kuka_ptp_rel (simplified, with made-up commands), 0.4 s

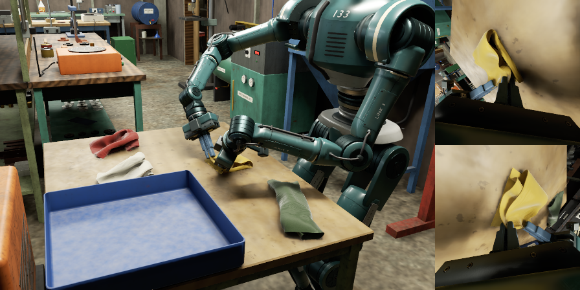R joints 65 46 -96 91 116 -44 159, 432 -106 27, -7 67 -74, -67 52 53, 3. L joints 18 0 -21 89 48 -91 165, 424 -24 30, -7 -67 -74, 66 52 -54, 3. Torso joints 434. Base. Camera 873 958 518, -37 -85 -37, -92 40 2

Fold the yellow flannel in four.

R: PTP_REL {A1 -0.08, A2 -0.21, A3 0.07, A4 -0.39, A5 0.27, A6 -0.28, A7 -0.11}
R: GRIP(4.9)
L: PTP_REL {A1 0.15, A2 -0.09, A3 -0.06, A4 -0.33, A5 -0.12, A6 -0.03, A7 0.04}
L: GRIP(4.9)
